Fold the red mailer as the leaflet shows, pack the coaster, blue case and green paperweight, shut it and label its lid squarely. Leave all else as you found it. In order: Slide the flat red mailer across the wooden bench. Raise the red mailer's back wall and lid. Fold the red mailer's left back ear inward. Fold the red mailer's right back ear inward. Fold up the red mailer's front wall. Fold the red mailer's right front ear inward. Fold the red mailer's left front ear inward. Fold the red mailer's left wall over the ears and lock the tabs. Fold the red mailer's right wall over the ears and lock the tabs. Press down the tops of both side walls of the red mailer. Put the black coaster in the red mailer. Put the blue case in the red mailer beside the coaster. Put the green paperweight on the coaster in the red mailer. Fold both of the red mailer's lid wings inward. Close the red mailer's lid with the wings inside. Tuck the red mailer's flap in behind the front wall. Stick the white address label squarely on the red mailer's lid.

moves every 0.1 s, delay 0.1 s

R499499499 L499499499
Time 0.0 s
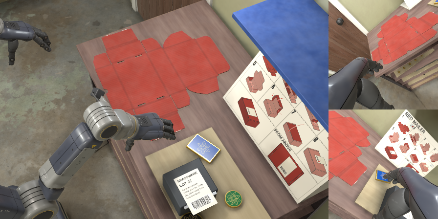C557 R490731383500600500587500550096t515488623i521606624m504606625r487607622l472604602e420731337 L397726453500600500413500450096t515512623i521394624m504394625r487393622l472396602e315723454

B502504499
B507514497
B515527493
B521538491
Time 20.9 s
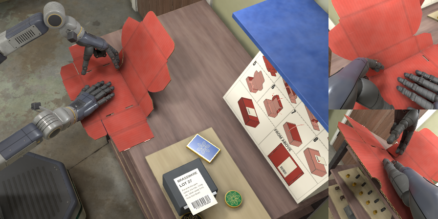C557 R439783440525593526551464578029t555604574i527643597m504653603r483644598l460624584e363739347 L448760466504593464408489462096t515512623i524396625m506394626r490460566l479461559e354741456

Rm501498501 L488464494505508501500
R498506498496500504500m501498500 L485474498510518502500i499499500
R496491496492502510500m501499499 L494488501512523499500
R495471492489505517500m500500498 L507500501511524496500
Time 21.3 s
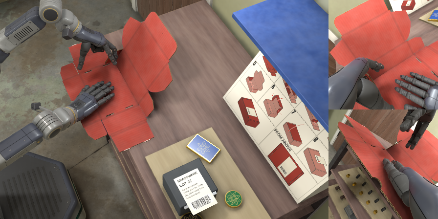C557 R438783439523594525552467579031t555604574i527644596m504655600r482645597l460624584e364740348 L444748465498597474403492477096t515512623i524395625m506393626r490460566l479461559e357739458

R506463479494508523500m500500498 L512506499511524495500
R519464468502510526500i500501499m500500501 L511509499511524494500
R526467463507511528500i501504496m500500502 L509511498510524494500
R529468463508511529500i501504496 L506512497510524494500
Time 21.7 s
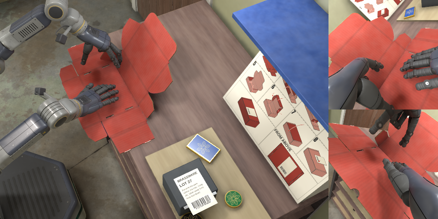C557 R442769429492598520568491573028t555604574i526640601m505654600r482645597l460624584e373742353 L449751465499600491401500513096t515512623i523394624m506393626r490460566l479461559e359739461

R532470463508511529500 L504514497511524494500
R536473462508510528500i500501499 L502515497511524494500
R538478460506508520500 L501515497511524494500
R537484459503504511500 L500515497511524494500
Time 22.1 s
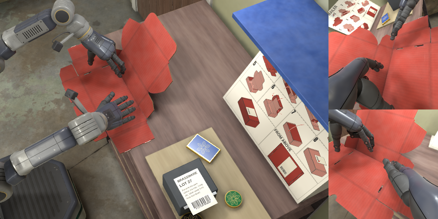C557 R455756413458583536578513561030t555604574i527643597m505654602r482645597l460624584e393742355 L451757465507600506413503549096t515512623i523394624m506393626r490460566l479461559e358739461

R524491472502502505500 L499515497510524494500
L499516498510524494500
R500500499 L499518499507516496500
L499520500
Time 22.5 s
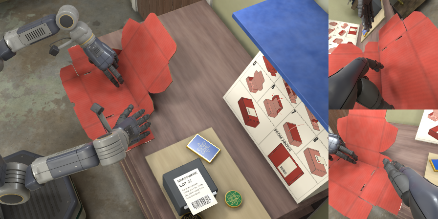C557 R464753404453579539579517559030t555604574i527643597m505654602r482645597l460624584e400741354 L452765464520597517435500576096t515512623i523394624m506393626r490460566l479461559e357739462

L499517500
L499513500
L498513500i501502501m501502500
R500500501
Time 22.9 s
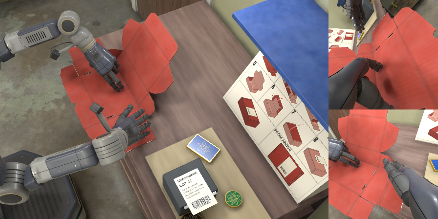C557 R464753404453579539579517559030t555604574i527643597m505654602r482645597l460624584e400741354 L453768464523596516437502578096t514513623i522393624m505392625r490460566l479461559e356739461

Lt502500500i502502501
Lm502502500
Lt503499501i503503501
R500500500 L498512501502500503500
